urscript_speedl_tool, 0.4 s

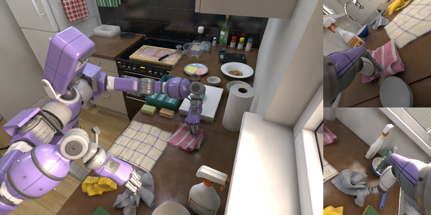R -146 581 290, 0 100 0, 96 0 -29, 55, tips 15 12 124, 21 82 125, 4 82 125, -13 82 122. L 127 733 639, 9 99 -12, 33 9 94, 0, tips 11 -43 124, 22 -49 125, 1 -52 126, -12 -47 122. Base. Camera 754, -3 66 75, 100 5 0

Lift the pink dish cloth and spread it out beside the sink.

speedl(in_tool([0.000, 0.000, 0.000, 0.00, 0.00, 0.00]), a=5) # right
rq_move(109) # right
set_thumb([0.000, 0.000, 0.000]) # right
set_index([0.000, 0.000, 0.000]) # right
set_middle([0.000, 0.000, 0.000]) # right
set_ring([0.000, 0.000, 0.000]) # right
speedl(in_tool([0.002, -0.022, -0.074, 0.00, 0.00, 0.00]), a=5) # left
rq_move(255) # left
set_thumb([0.000, 0.000, 0.000]) # left
set_index([0.000, 0.000, 0.000]) # left
set_middle([0.000, 0.000, 0.000]) # left
set_ring([0.000, 0.000, 0.000]) # left
set_base([0.000, 0.000, 0.000])
